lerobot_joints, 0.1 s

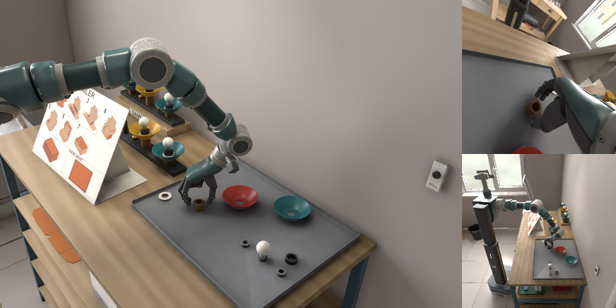R joints 40 106 -130 62 7 77 10, -9 -618 36, 0 1 -100, 41 91 1, 44, tips 15 17 125, 24 76 126, 7 76 125, -9 40 66, -21 39 60. Torso joints 789. Base. Camera -913 -231 787, 75 -41 -52, -46 -89 3
{"j1.pos": 40.1, "j2.pos": 106.3, "j3.pos": -130.1, "j4.pos": 61.8, "j5.pos": 7.5, "j6.pos": 77.2, "j7.pos": 9.9, "grip.pos": 46, "thumb_x.pos": 14.7, "thumb_y.pos": 17.2, "thumb_z.pos": 124.7, "index_x.pos": 23.8, "index_y.pos": 76.5, "index_z.pos": 125.5, "middle_x.pos": 6.6, "middle_y.pos": 76.5, "middle_z.pos": 125.5, "ring_x.pos": -9.5, "ring_y.pos": 39.7, "ring_z.pos": 65.8, "little_x.pos": -21.1, "little_y.pos": 38.9, "little_z.pos": 59.6, "t1.pos": 789.4, "forward.pos": 0.0, "left.pos": 0.0, "turn_left.pos": 0.0}

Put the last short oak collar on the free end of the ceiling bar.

{"j1.pos": 41.0, "j2.pos": 104.9, "j3.pos": -132.3, "j4.pos": 60.9, "j5.pos": 9.0, "j6.pos": 76.9, "j7.pos": 9.0, "grip.pos": 39, "thumb_x.pos": 14.7, "thumb_y.pos": 22.2, "thumb_z.pos": 124.7, "index_x.pos": 23.8, "index_y.pos": 72.0, "index_z.pos": 125.5, "middle_x.pos": 6.6, "middle_y.pos": 72.5, "middle_z.pos": 125.5, "ring_x.pos": -9.5, "ring_y.pos": 39.8, "ring_z.pos": 65.9, "little_x.pos": -20.9, "little_y.pos": 38.8, "little_z.pos": 59.5, "t1.pos": 789.5, "forward.pos": 0.0, "left.pos": 0.0, "turn_left.pos": 0.0}
